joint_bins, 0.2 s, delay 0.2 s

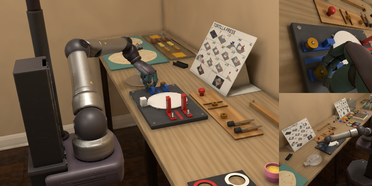R joints -88 59 -52 58 6 81 95, 403 480 44, 0 -1 -100, 72 -69 0, 6, tips 7 37 122, 24 63 125, 5 52 121, -10 43 56, -22 42 51. Torso joints 582. Base. Camera -16 -1067 682, 21 90 -39, 96 -26 -7

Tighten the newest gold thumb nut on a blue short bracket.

131 130 129 122 129 131 128 18 120 113 133 129 140 131 128 131 129 128 128 128 128 128 128 128 128 128 128
